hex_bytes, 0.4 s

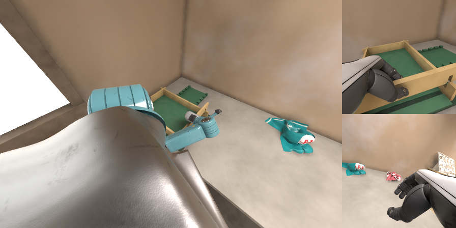R 505 452 -174, 22 83 51, 89 -39 25, 34, tips 15 22 124, 21 71 125, 4 71 125. L 138 523 436, 32 82 48, 81 3 -59, 6, tips 16 -34 125, 22 -55 127, 4 -56 125. Base. Head 69 48. Camera 607, 0 74 67, 100 0 0

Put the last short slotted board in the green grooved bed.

800800800800800800A528008008008008008008008008007A07FF88B7F180C827FFF800800800800800800800800800800800800800800
